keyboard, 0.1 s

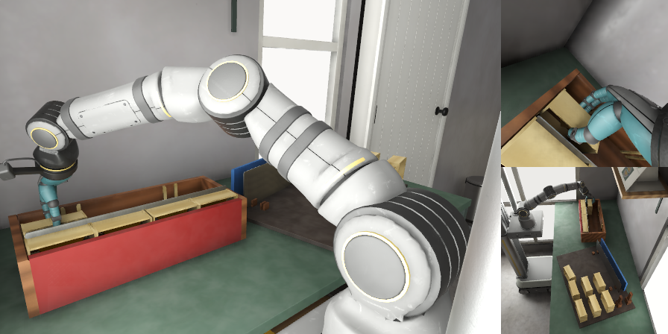R -376 300 590, 5 100 -7, -61 9 79, 38, tips 13 14 104, 20 65 105, 6 65 105. Base. Camera 428, 1 30 95, 100 -2 0

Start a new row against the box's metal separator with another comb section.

> x15
